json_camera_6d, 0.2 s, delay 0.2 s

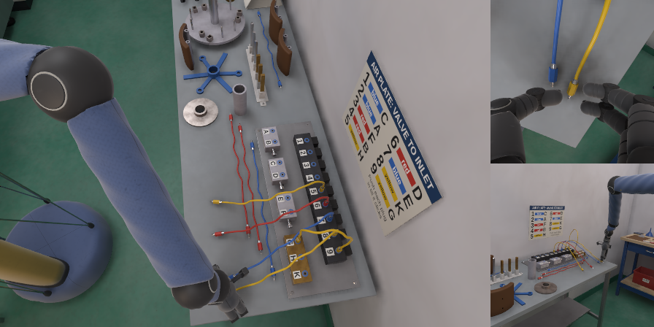R -52 392 942, 7 43 90, 53 75 -40, 28, tips 0 -26 159, 15 25 160, -15 24 160. Base. Camera 1041, -1 -47 -88
{"arm": {"position": [-0.052, 0.392, 0.942], "rotation": [0.844, -0.508, 0.172, 0.531, 0.747, -0.400], "gripper": 0.028, "thumb": [0.000, -0.026, 0.159], "index": [0.015, 0.025, 0.160], "middle": [-0.015, 0.024, 0.160]}, "base": [0.000, 0.000, 0.000]}

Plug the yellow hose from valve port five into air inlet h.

{"arm": {"position": [-0.045, 0.400, 0.960], "rotation": [0.839, -0.516, 0.170, 0.538, 0.742, -0.401], "gripper": 0.028, "thumb": [0.000, -0.026, 0.159], "index": [0.015, 0.024, 0.160], "middle": [-0.015, 0.024, 0.160]}, "base": [0.000, 0.000, 0.000]}
